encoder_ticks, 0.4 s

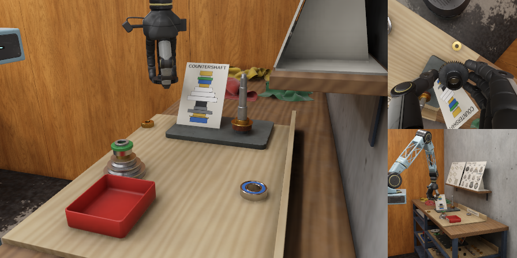R joints -24 36 27 114 -24 35 -61, 466 436 166, -2 3 -100, -61 80 4, 68, tips 0 -44 176, 30 36 177, 0 48 178, -30 39 178. Torso joints 649. Camera 960 -362 373, -42 83 -37, 90 45 -2
1771,2455,2357,3349,1777,2444,1359,68,0,-44,176,30,36,177,0,48,178,-30,39,178,649

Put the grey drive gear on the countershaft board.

1719,2509,2320,3389,1704,2357,1366,54,0,-26,172,30,31,176,0,33,176,-30,31,176,650
